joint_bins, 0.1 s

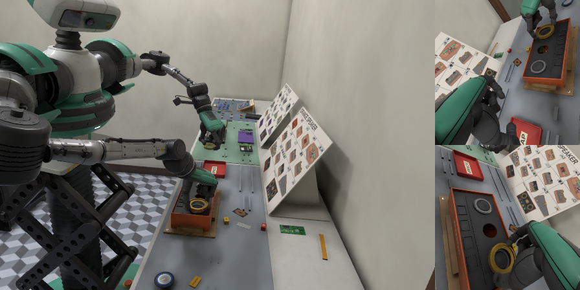R joints 91 53 -107 118 61 -38 27, 436 -65 879, 0 1 -100, 63 77 1, 36, tips 15 10 124, 15 78 125, 6 45 63, -10 43 56, -22 42 50. L joints 89 84 -97 131 73 -44 11, 406 212 932, 0 1 -100, -77 64 0, 30, tips 16 -16 107, 16 -78 107, 7 -44 74, -10 -41 66, -22 -39 59. Torso joints 277. Base. Camera 598 -772 1347, -15 92 -37, 98 18 5

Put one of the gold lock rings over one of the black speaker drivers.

127 128 128 128 127 128 129 56 128 128 128 128 128 128 128 128 128 128 128 128 128 128 128 128 128 128 128 128 128 128 79 128 128 128 128 128 128 128 128 128 128 128 128 128 128 128 128 128 128 128
